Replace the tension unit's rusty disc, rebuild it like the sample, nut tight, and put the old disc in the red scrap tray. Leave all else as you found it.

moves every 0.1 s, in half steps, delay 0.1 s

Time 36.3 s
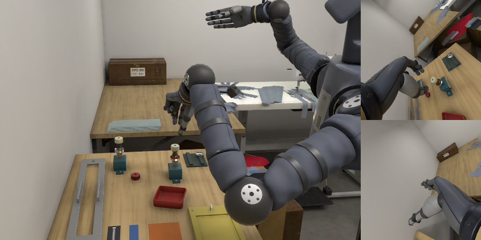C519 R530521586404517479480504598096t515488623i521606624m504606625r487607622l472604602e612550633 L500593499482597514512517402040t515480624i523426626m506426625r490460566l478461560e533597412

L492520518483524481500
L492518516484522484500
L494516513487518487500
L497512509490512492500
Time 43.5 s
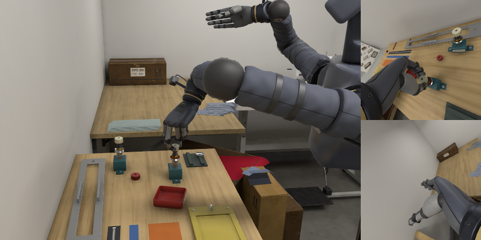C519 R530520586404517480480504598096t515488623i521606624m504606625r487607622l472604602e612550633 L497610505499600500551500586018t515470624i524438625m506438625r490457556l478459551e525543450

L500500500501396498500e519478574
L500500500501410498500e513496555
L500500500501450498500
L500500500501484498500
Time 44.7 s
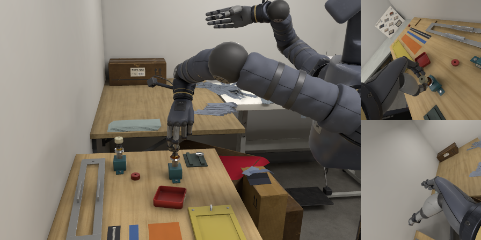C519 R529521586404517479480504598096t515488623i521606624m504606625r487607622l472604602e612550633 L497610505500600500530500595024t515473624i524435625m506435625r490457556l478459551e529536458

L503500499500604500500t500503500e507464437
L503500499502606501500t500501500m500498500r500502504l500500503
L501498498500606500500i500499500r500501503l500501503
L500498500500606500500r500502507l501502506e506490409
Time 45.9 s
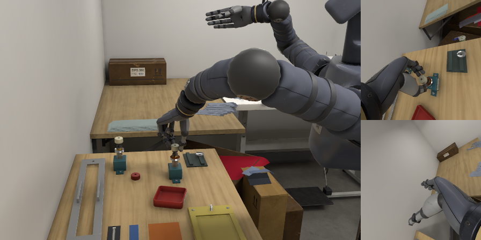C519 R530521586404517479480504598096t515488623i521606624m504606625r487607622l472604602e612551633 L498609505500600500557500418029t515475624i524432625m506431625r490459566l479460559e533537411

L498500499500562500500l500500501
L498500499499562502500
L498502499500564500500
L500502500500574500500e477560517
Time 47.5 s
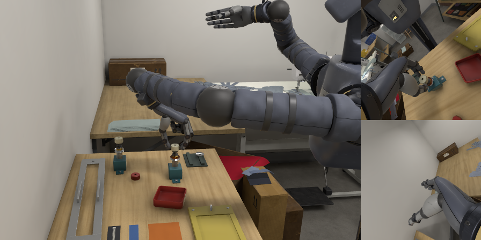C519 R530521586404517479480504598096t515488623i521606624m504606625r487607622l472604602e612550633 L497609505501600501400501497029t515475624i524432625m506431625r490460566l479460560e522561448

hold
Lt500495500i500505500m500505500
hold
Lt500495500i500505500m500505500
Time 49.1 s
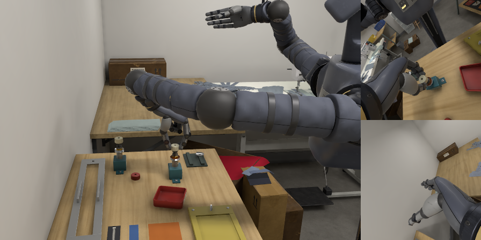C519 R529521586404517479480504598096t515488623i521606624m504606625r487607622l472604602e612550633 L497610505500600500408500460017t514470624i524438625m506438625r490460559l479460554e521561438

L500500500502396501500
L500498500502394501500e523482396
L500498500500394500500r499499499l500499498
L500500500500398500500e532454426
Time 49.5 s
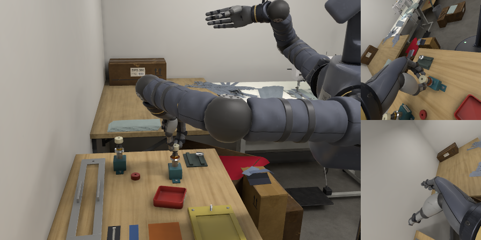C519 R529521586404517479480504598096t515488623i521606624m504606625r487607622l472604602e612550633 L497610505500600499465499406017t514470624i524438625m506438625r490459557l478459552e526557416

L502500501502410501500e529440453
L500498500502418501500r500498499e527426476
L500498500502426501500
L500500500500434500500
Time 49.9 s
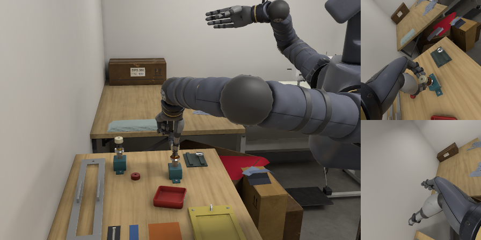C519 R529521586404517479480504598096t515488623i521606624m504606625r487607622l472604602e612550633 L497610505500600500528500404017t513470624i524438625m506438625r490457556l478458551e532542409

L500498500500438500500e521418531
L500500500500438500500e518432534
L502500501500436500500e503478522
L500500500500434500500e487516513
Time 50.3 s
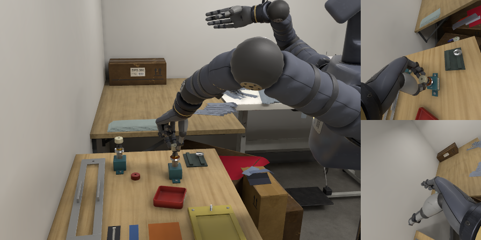C519 R530521586404517479480504598096t515488623i521606624m504606625r487607622l472604602e612551633 L497609505500600500569500427017t513470624i524438625m506437625r490457556l478458551e535531415

L500500500500430500500e479530518
L500500500500416500500
L499500502500402500500
L499498502500396500500
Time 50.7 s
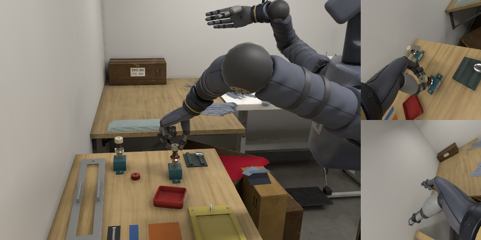C519 R530521586404517479480504598096t515488623i521606624m504606625r487607622l472604602e612551633 L497609505500600500598500482017t514470624i524438625m506438625r490457556l478458551e531533424

L499498502500394500500e489488600
L500500500500394500500
L500500500500394500500e495504594
L500500500501394498500
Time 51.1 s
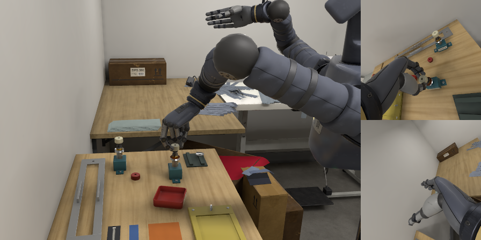C519 R530521586404517480480504598096t515488623i521606624m504606625r487607622l472604602e612550633 L497609505499600500581500558017t514470624i524438625m506438625r490457556l478458551e529532445

L500500500501394498500e499518578
L500500500501394498500
L500498500498400499500e499530557
L500498500498438499500
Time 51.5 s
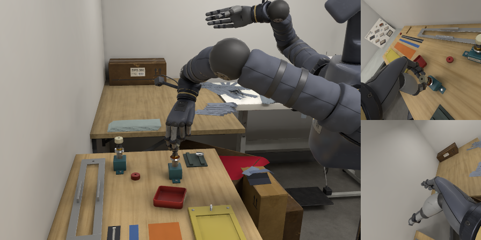C519 R529521586404517479480504598096t515488623i521606624m504606625r487607622l472604602e612550633 L497609505500600500515500599017t514470624i524438625m506438625r490457556l478458551e529538460

L500500500500478500500
hold
Lt505479493m500510496
Lt504483495i499509498m500508497
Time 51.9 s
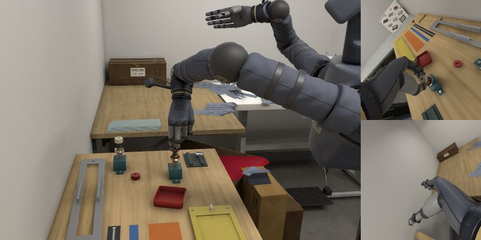C519 R530521586404517479480504598096t515488623i521606624m504606625r487607622l472604602e612551633 L497609505500600500505500600017t514470624i524437625m506438625r490457556l478458551e529539461

L500498500500504500500t501494498i500503499m500503499
L500498500500510500500t499501500i500499500m500499500
L500500500500526500500t499502500i499498500m500498500
L500500500500548500500t499503500i499497500m500497500
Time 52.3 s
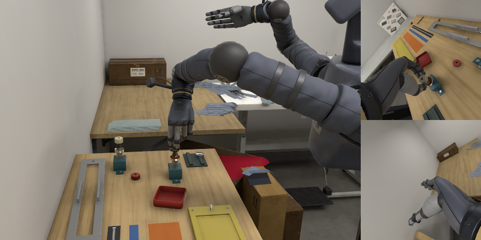C519 R530521586404517479480504598096t515488623i521606624m504606625r487607622l472604602e612551633 L497609505500600500515500599021t514472624i524435626m506436625r490457556l478458551e529538460

L500500500502572501500t499504500i500497500m500496500e504470463
L501498498502592501500
L501498498500602500500t500502500m500498500r500501501l500500501
L500500500500604500500t501500500i500499500r500502503l500502504e506478426
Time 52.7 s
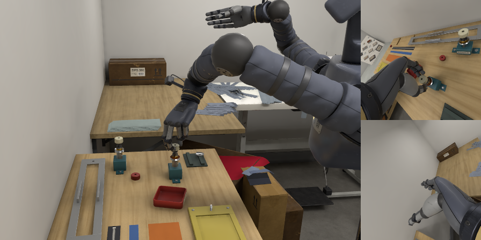C519 R530521586404517479480504598096t515488623i521606624m504606625r487607622l472604602e612550633 L497609505500600500573500569028t513475624i524433626m506432625r490457556l478458551e529532448

L500500500500602500500r500503505l500501503
L501500498500602500500t501500500i500499500r500502506l501502505e507496407
L501500498500602500500t501500500l501500503
L501500498500602500500l500500503e510516404
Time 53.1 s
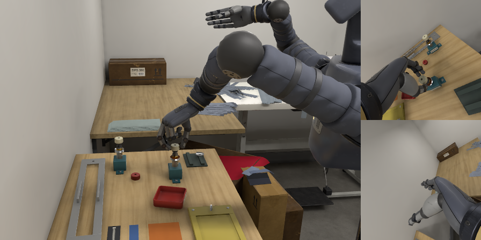C519 R530521586404517479480504598096t515488623i521606624m504606625r487607622l472604602e612550633 L497609505500600499600500496029t514475624i524432626m506432625r490460563l479460556e531531429

L501502498501600498500r500500502l500500502
L499502497501596498500r500500502e514520429
L498500499502584501500r500500502e512512451
L497498501502570501500r500500502l501500501
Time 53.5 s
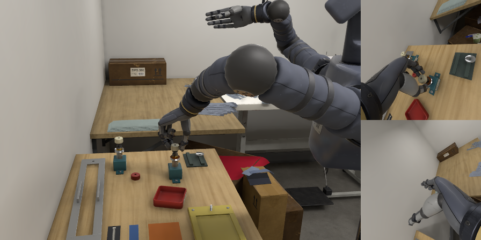C519 R529521586404517479480504598096t515488623i521606624m504606625r487607622l472604602e612550633 L498609505500600499572500431029t515475624i524431626m506432625r490460565l478460558e533534414

L498500499501564498500
L498500499501562498500e494538481
L496500499502564501500
L498500499502566501500
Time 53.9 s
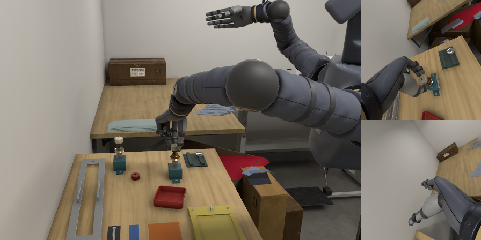C519 R530521586404517479480504598096t515488623i521606624m504606625r487607622l472604602e612551633 L497609505500600500532500405029t515475624i524431626m506432625r490460566l479460559e532543409

L501502498500570500500e482558504
L501502498498580499500
L500500500500590500500
L499502502500598500500e470542568
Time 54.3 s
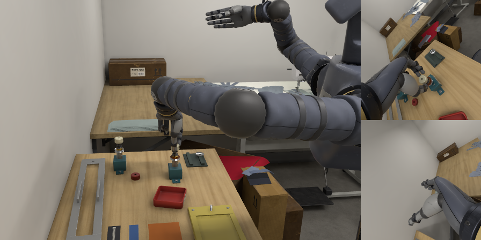C519 R530521586404517479480504598096t515488623i521606624m504606625r487607622l472604602e612550633 L497609504500600500473500404029t515475624i524431626m506432625r490460566l479460559e527556414

L499502502499604502500
L502500501499606502500e477516598
L502500501500604500500
L500498500500604500500e492498609
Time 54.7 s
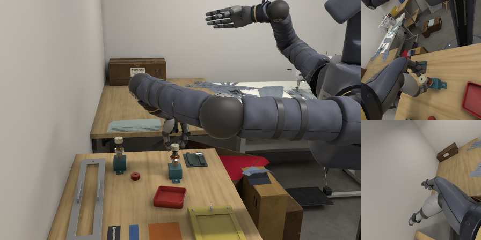C519 R530521586404517480480504598096t515488623i521606624m504606625r487607622l472604602e612550633 L497609505500600501412501452029t515475624i524431626m506432625r490460566l479460559e522561435

L498500499497598501500
L498498499497560503500
L500500500497520503500
hold
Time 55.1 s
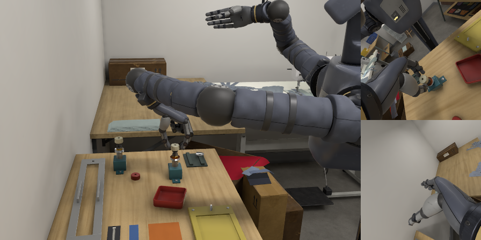C519 R530521586404517479480505598096t515488623i521606624m504606625r487607622l472604602e612551633 L497609505500600501400500496029t515475624i524431626m506432625r490460566l479460559e522561448

hold
hold
L500500500500500500500
Lt500495500i500506500m500505500
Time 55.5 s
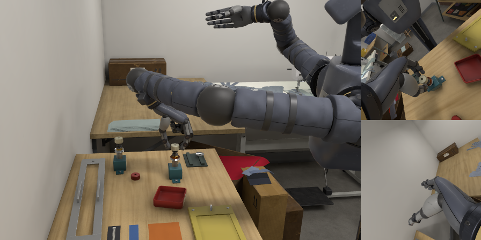C519 R530521586404517479480504598096t515488623i521606624m504606625r487607622l472604602e612551633 L497609505500600500400500497029t515475624i524431626m506432625r490460566l479460559e522561448

hold
Li500506500m500505500
Lt500501500i500506500m500505500
Lt501498500i500502500m500501500
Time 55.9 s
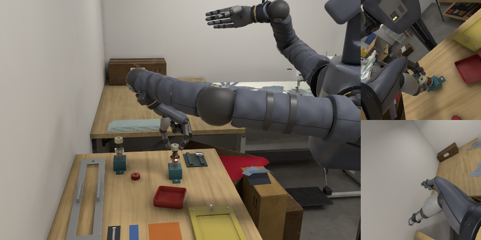C519 R530521586404517479480504598096t515488623i521606624m504606625r487607622l472604602e612551633 L497609505500600500400500497021t514473625i524437626m506437626r490460566l479460559e522561448

Lt501490497i499504498m500504498r500500499l500500499
Lt502481495i498507497m500507497r500500497l500500497
Lt502477492i498510496m500509495
Lt502479493r500500497
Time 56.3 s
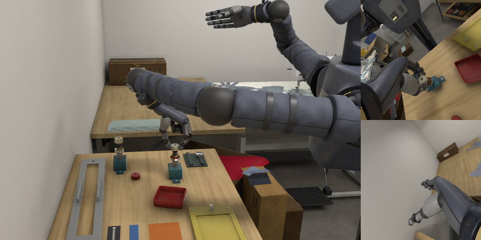C519 R529521586404517479480504598096t515488623i521606624m504606625r487607622l472604602e612551633 L497609505500600500400500496018t515471624i524438625m506438625r490460564l479460557e522561448

L500498500500496500500t503479493i498511496m499510495r500500497l501499498
L500498500500484500500m499510496l501499498
L500498500500468500500r500500497l500499498
L500498500500444500500e501498443
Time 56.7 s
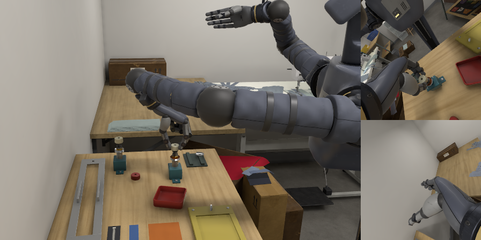C519 R530521586404517479480504598096t515488623i521606624m504606625r487607622l472604602e612551633 L497609505500600500401500484017t515470624i524438625m506438625r490460561l479459554e521561445

L500498500500418500500t502479493r500499497l500500498
L500498500500402500500e510494398
L500498500502396501500r500499498l500499498
L500500500502394501500e528476395
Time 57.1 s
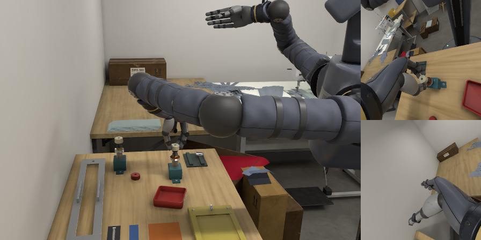C519 R529520586404517479480504598096t515488623i521606624m504606625r487607622l472604602e612550633 L497609505500600499435499424017t515470624i524438625m506438625r490459558l479459552e523560425

L500498500500394500500
L500498500500400500500t501479493r499499499l500500499
L500498500502412501500e530440455
L500498500502420501500
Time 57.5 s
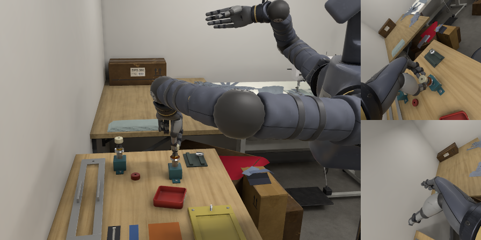C519 R530521586404517479480504598096t515488623i521606624m504606625r487607622l472604602e612551633 L497609505500600499504499400017t515470624i524438625m506438625r490458556l478458551e529550410

L500498500502428501500r500498499e525418502
L500498500500436500500
L500498500500440500500
L500500500500438500500e511450529
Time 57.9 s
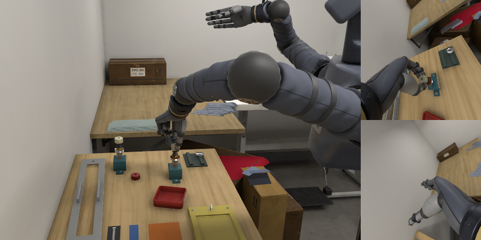C519 R530521586404517479480504598096t515488623i521606624m504606625r487607622l472604602e612550633 L497609505500600500552500415017t514470624i524438625m506438625r490457556l478458551e534532413

L500500500500434500500e497488520
L500500500500432500500e485520514
L500500500500426500500e480526523
L500500500500412500500
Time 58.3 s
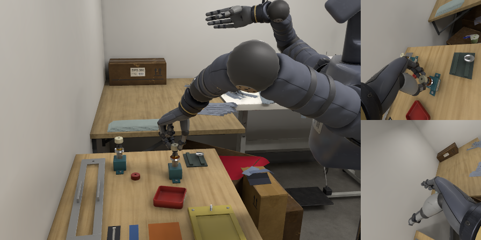C519 R529521586404517479480504598096t515488623i521606624m504606625r487607622l472604602e612550633 L497609505500600500588500452017t514470624i524438625m506438625r490457556l478458551e532534417

L500498500500400500500
L500498500500394500500e488484595
L500500500500394500500
L500498500500394500500e492500597
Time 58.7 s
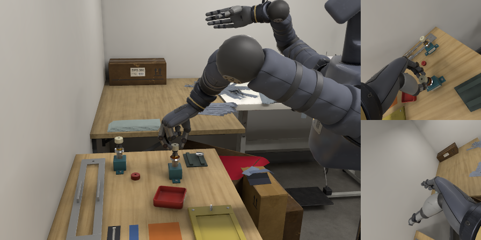C519 R530521586404517479480504598096t515488623i521606624m504606625r487607622l472604602e612551633 L497609505500600500596500528017t514470624i524438625m506438625r490457556l478458551e529532436

L500498500500394500500
L500500500500396500500e496518579
L501500498500396500500e502514575
L501498498500396500500
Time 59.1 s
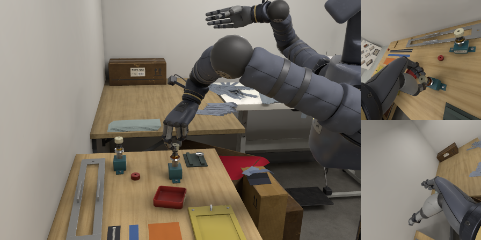C519 R529521586404517479480504598096t515488623i521606624m504606625r487607622l472604602e612550633 L497609505500600500546500589017t514470624i524438625m506438625r490457556l478458551e529534454

L500498500498410499500e498530548
L500500500501450498500
L502498501500484500500
L503498499500498500500
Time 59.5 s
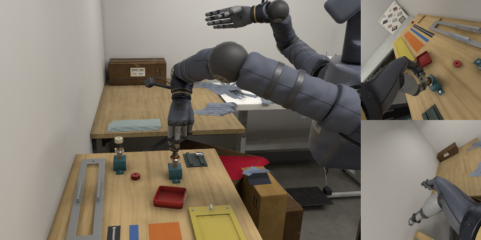C519 R529521586404517479480504598096t515488623i521606624m504606625r487607622l472604602e612550633 L497609505500600500505500600017t514470624i524438625m506438625r490457556l478458551e529539461

hold
Lt502486496i499508498m500507497
L500498500500506500500t500497499i500502499m500502499
L500498500500516500500t500501500i500499500m500499500
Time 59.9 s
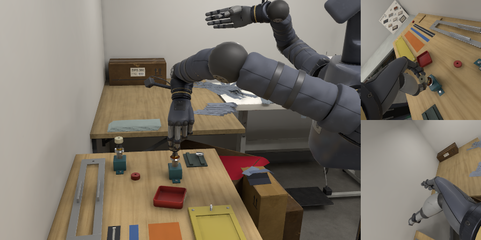C519 R529521586404517479480504598096t515488623i521606624m504606625r487607622l472604602e612550633 L497609505500600500507500600018t515471624i524438625m506437625r490457556l478458551e529539461

L500500500502532501500t500502500i500498500m500498500
L500500500502554501500t499503500i499497500m500497500e505476474
L500498500500580500500t499503500i500497500m500496500
L501498498500596500500
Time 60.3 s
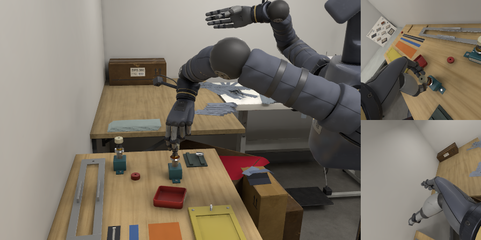C519 R530521586404517479480504598096t515488623i521606624m504606625r487607622l472604602e612551633 L497609505500600500546500589025t514474624i524434625m506434625r490457556l478458551e529534455

L501500498500602500500t500501500i500498500m500498500r500501502l500501501e504472432
L501500498500602500500i500498500r500504504l501503503
L500500500500602500500t501500500r500501505l501502505e507488413
L500500500502604501500r500501503
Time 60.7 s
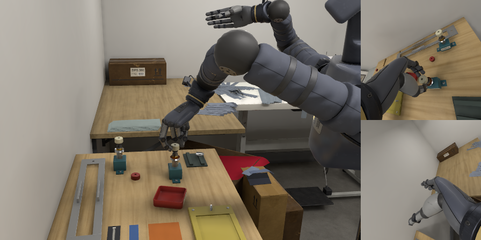C519 R530521586404517479480504598096t515488623i521606624m504606625r487607622l472604602e612551633 L497609505500600500595500530028t514475624i524432625m506432625r490459559l479461554e530530438

L500500500500604500500r500499504l500500502e509510401
L501500498500600500500r500499503l500500502
L501500498501594498500i499500500r500500503e511522419
L499502497501588498500r500500502l501500502e514512439
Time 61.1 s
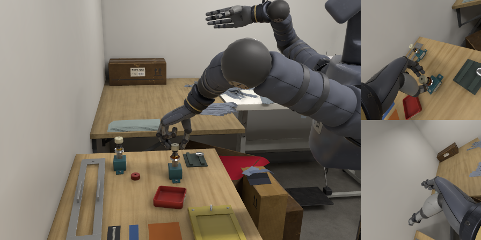C519 R530520586404517479480504598096t515488623i521606624m504606625r487607622l472604602e612550633 L498609505500600499589500455028t515475624i524431625m506432625r490458564l478461557e532533418

L498500499502576501500
L497498501502566501500r500501501l500500502
L498502499501564498500r500501501e498528476
L496500499501564498500l500500501
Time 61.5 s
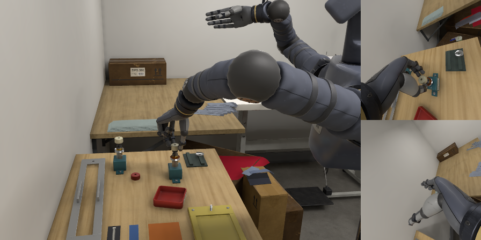C519 R530521586404517479480504598096t515488623i521606624m504606625r487607622l472604602e612550633 L498609505500600500553500415028t515475624i523431625m506432625r490459565l478461559e533537411

L498500499500564500500
L501502498500564500500r500500501e482560496
L501502498500570500500
L500500500500582500500
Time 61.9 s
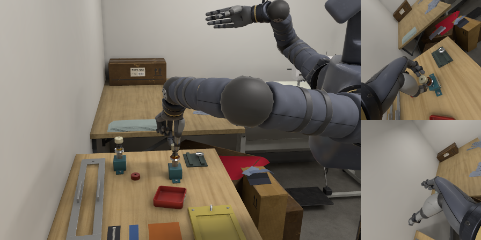C519 R530521586404517479480504598096t515488623i521606624m504606625r487607622l472604602e612550633 L497609504500600500505500400028t515475624i523431625m506432625r490460566l478461559e529550410

R500500500 L500500500500592500500e473548548
L500500500502600501500
L499500502502604501500
L499502502499604502500e475516603
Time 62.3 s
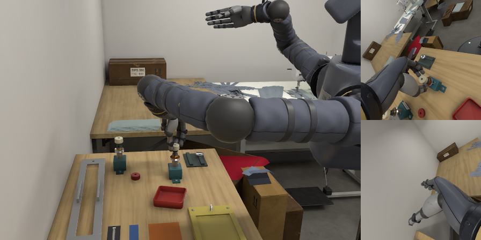C519 R529521586404517479480504598096t515488623i521606624m504606625r487607622l472604602e612550633 L497609505500600501436501423028t515475624i523431625m506432625r490460566l478461559e523560424

L500500500499604502500
L500500500497604501500e491500613
L500500500497594501500
L500498500497556501500
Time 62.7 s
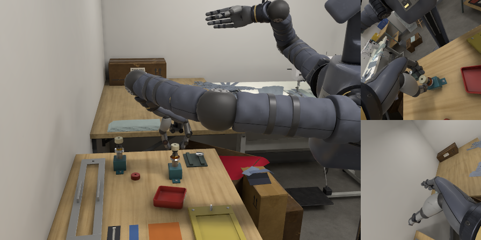C519 R530521586404517480480504598096t515488623i521606624m504606625r487607622l472604602e612550633 L497609505501600501401501488028t515475624i523431625m506432625r490460566l478461559e521561446

L501500498497520501500
hold
hold
hold
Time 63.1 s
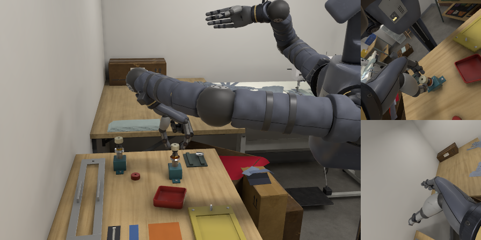C519 R530520586404517479480504598096t515488623i521606624m504606625r487607622l472604602e612550633 L497609504501600500400501497028t515475624i523431625m506432625r490460566l478461559e522561449

Li500501500m501501500
Lt500496500i500505500m501505500
Lm500505500
Lt500496500i500505500m500505500
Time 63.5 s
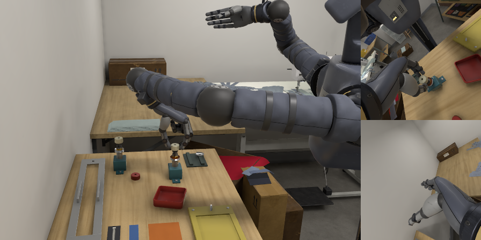C519 R530521586404517479480504598096t515488623i521606624m504606625r487607622l472604602e612550633 L497609505500600500400500497023t515473624i523435625m507436625r490460566l478461559e522561449

L500500500t500501500i500505500m500505500
Lt501499500i500501500m500501500
Lt501490498i500504499m500504498r500500498l500500499
Lt502481495i499507497m499507496r500500497l501500497
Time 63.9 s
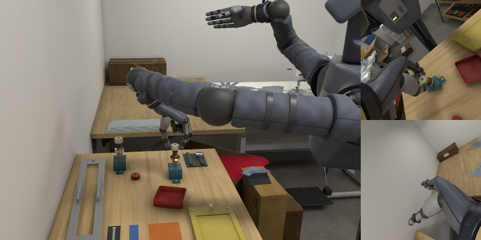C519 R530521586404517479480504598096t515488623i521606624m504606625r487607622l472604602e612550633 L497609505500600500400500497021t515473624i524437626m507437626r490460566l478461559e522561449

Lt502478493i498510497m499509496r500500497
L500500500500498500500i498510496r500500497l501499497
L500500500500494500500t503479493i498511496m500510496r500500497
L500500500500482500500r500500497l500500498
